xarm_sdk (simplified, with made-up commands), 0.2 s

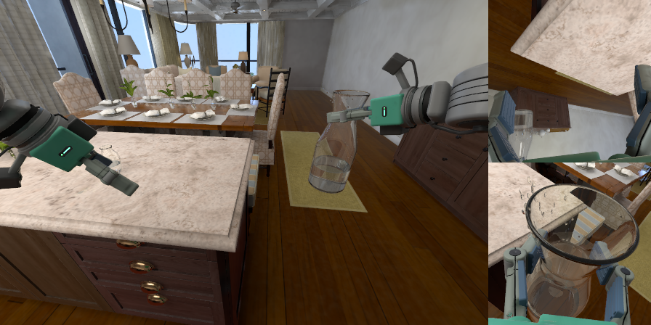R 574 -235 280, 81 47 -35, 50 -87 -1, 53. L 442 249 194, 41 -34 -85, 65 76 1, 116. Base. Head 0 30. Camera 134 -2 407, 86 0 -50, 0 -100 0
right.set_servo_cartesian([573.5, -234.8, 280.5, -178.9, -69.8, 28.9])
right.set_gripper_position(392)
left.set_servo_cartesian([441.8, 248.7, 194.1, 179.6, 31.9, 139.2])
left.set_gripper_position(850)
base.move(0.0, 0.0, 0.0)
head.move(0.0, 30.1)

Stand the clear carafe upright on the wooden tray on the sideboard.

right.set_servo_cartesian([572.4, -234.6, 282.5, -179.1, -69.8, 29.1])
right.set_gripper_position(322)
left.set_servo_cartesian([441.1, 248.9, 194.5, 179.6, 32.0, 139.2])
base.move(-4.2, -51.8, -0.6)
